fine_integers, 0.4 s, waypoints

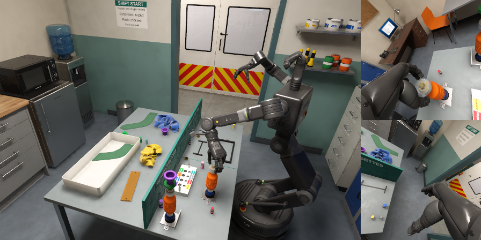R 417 -130 392, 0 0 -100, 100 0 0, 96, tips 15 -12 123, 21 106 124, 4 106 125, -13 107 122, -28 104 102. L 128 693 214, 0 0 -100, 90 -44 0, 55, tips 15 -12 124, 24 -82 125, 7 -81 125, -10 -40 66, -21 -39 59. Base. Camera -301 1506 1009, 54 -67 -50, -77 -64 3
41657,-12995,39161,22199,22176,20,9600,1494,-1203,12307,2111,10564,12424,395,10632,12533,-1255,10667,12163,-2814,10436,10223,12799,69284,21373,-26622,-16671,45,5458,1452,-1171,12409,2372,-8164,12498,676,-8094,12506,-972,-4005,6590,-2139,-3920,5945,0,0,0

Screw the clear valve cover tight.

41583,-13099,39176,22204,22182,41,9600,1492,-1200,12307,2113,10562,12425,393,10631,12533,-1256,10666,12164,-2815,10434,10224,12784,69158,21403,-26332,-17142,34,5382,1455,-1325,12410,2374,-8058,12498,675,-7998,12505,-976,-4005,6592,-2122,-3921,5956,-4,0,0
